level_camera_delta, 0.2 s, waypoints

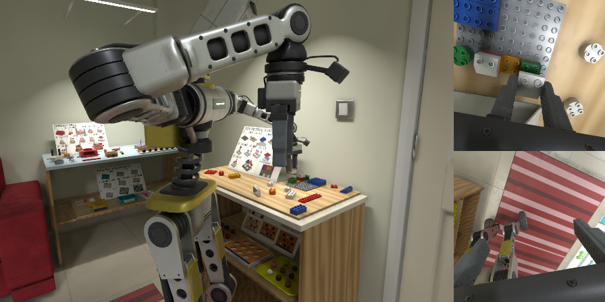R 100 92 472, 0 100 0, -31 0 -95, 110. L 327 345 1332, 5 100 -8, -81 0 -59, 30. Base. Camera 442, 0 18 98, 100 2 0

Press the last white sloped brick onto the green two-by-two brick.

R500500500 L499506500489501492470 B500500500
